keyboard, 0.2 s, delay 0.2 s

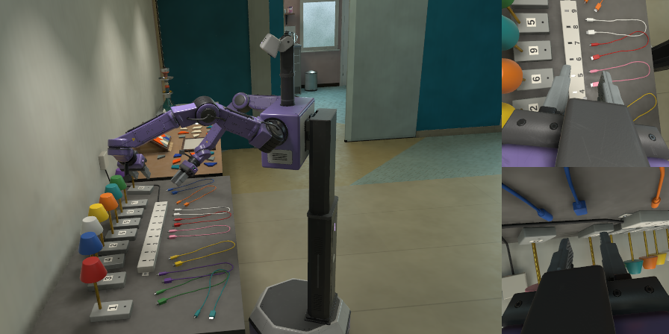R -426 873 2103, -66 57 -48, 59 0 -81, 40. L -462 640 1628, 15 77 62, 98 -5 -17, 40. Base. Camera 1757, -2 36 93, 100 4 0

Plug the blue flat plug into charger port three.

R> a4 f18 s2 x9
